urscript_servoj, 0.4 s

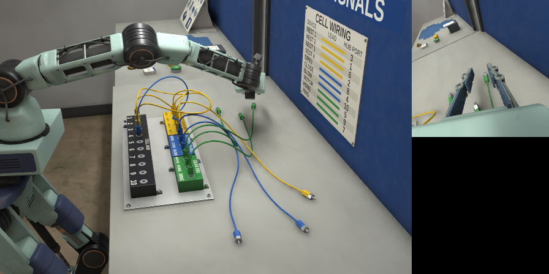R joints 2 72 31 53 40 48 79, 722 365 78, 14 85 -50, 99 -16 -1, 40. Torso joints 356. Base. Camera 518 -1192 687, 2 89 -45, 100 -4 -3
servoj([0.0363, 1.2522, 0.5337, 0.9228, 0.6984, 0.8419, 1.3758])
rq_move(182)
set_torso([0.356])
set_base([0.000, 0.000, 0.0000])

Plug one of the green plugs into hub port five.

servoj([0.0323, 1.2618, 0.5339, 0.9192, 0.7017, 0.8295, 1.3736])
